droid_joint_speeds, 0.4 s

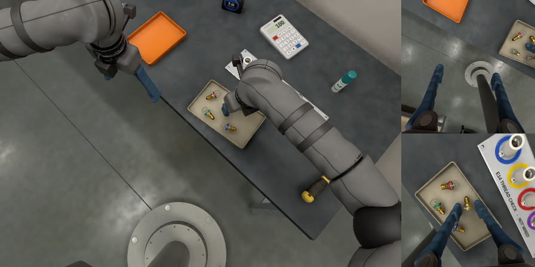R joints 72 12 -87 77 96 -87 39, 584 43 821, 13 16 -98, 79 -62 0, 34. L joints 69 58 -66 114 126 -124 97, 469 292 953, 0 0 -100, 0 -100 0, 124. Camera 283 3 1531, 25 12 -96, 45 -89 0

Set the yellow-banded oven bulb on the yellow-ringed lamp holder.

[0.00, 0.00, 0.00, 0.00, 0.00, 0.00, 0.00, 0.88, 0.00, 0.00, 0.00, 0.00, 0.00, 0.00, 0.00, 0.00]
